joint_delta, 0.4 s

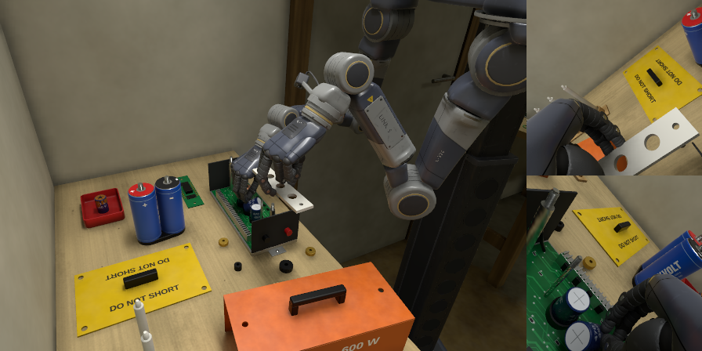R joints 69 13 -91 97 21 -53 -15, 466 -75 56, 13 2 -99, 81 58 12, 0, tips 17 42 122, 23 56 124, 6 50 124, -10 42 58, -21 41 53. L joints -33 20 19 124 -26 -107 15, 430 161 242, 0 0 -100, -95 -31 0, 30, tips 16 -23 124, 24 -68 126, 6 -68 125, -10 -43 56, -22 -42 51. Torso joints 687. Base. Camera 566 731 611, -15 -84 -51, -99 16 3

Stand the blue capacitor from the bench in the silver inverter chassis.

R505498495489501509495501t498501502i500503500m500501501r501498508l501498507 L500501500500500500500485t503474492i499514497m500512496r500500500l501500500 B500500500
